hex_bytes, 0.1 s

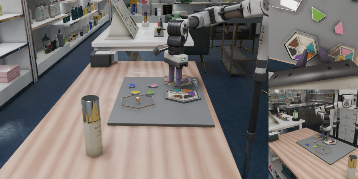R 164 415 1218, -1 100 0, -45 0 90, 39. Base. Camera 479, -1 35 94, 100 2 0

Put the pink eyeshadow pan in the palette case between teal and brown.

85C9048157FE8027B5A55800800800
